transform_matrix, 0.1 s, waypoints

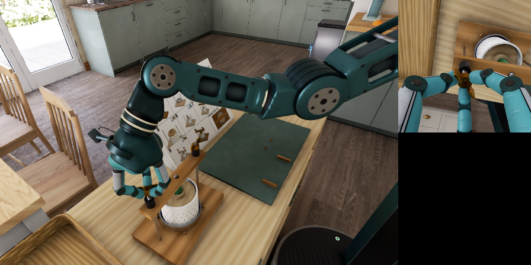R 684 140 242, 1 -1 -100, -73 -68 0, 14, tips 0 -16 151, 14 8 151, -13 7 152. Base. Camera 542 436 626, 7 -79 -61, -100 -7 -3
matrix: 0.683 -0.731 0.007 0.684 -0.731 -0.683 -0.009 0.140 0.012 0.001 -1.000 0.242; gripper: 0.014; thumb: 0.000 -0.016 0.151; index: 0.014 0.008 0.151; middle: -0.013 0.007 0.152
base: 0.000 0.000 0.000

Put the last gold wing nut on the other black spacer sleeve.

matrix: 0.683 -0.730 0.016 0.684 -0.730 -0.683 -0.009 0.140 0.017 -0.006 -1.000 0.229; gripper: 0.000; thumb: 0.001 -0.003 0.145; index: -0.003 -0.006 0.140; middle: -0.002 0.002 0.147
